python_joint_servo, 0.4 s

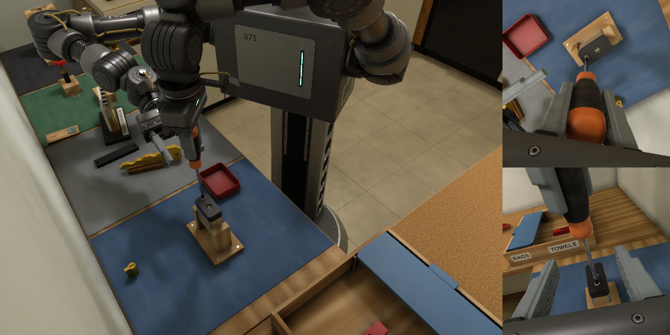R joints 98 48 -100 138 -11 -27 -81, 479 -44 1136, 48 84 -26, 87 -49 0, 60. L joints 138 -5 -116 80 -70 52 99, 503 3 1192, 1 0 -100, 96 28 1, 29. Torso joints 719. Base. Camera 920 370 1689, -60 -35 -72, -46 89 -4
right.servo_j([1.715, 0.846, -1.746, 2.402, -0.184, -0.472, -1.419])
right.gripper.move(0.060)
left.servo_j([2.404, -0.085, -2.028, 1.389, -1.215, 0.903, 1.730])
left.gripper.move(0.029)
torso.move(0.719)
base.move(0.000, 0.000, 0.000)

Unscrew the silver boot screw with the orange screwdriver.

right.servo_j([1.714, 0.846, -1.746, 2.400, -0.184, -0.469, -1.420])
left.servo_j([2.373, -0.087, -1.991, 1.363, -1.276, 0.884, 2.656])
left.gripper.move(0.000)
